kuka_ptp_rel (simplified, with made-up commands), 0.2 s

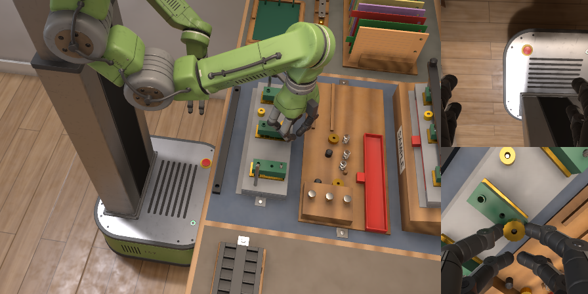R joints -10 -21 46 89 120 148 86, 412 -142 893, 0 0 -100, 72 69 0, 20, tips 18 -18 147, 18 18 147, -18 10 144, -18 -9 144. L joints -22 -45 17 80 164 61 -85, 126 179 602, 0 0 -100, 0 -100 0, 126, tips 18 74 147, 18 -74 147, -18 -74 147, -18 74 147. Torso joints 768. Base. Camera 357 -750 1692, -10 55 -83, 99 17 -1

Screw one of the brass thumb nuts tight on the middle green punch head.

R: PTP_REL {A1 0.28, A2 1.04, A3 -4.48, A4 4.72, A5 -2.51, A6 2.97, A7 20.30}
R: GRIP(4.8)
R: SET_index({index_x 0.0, index_y 1.1, index_z 0.9})
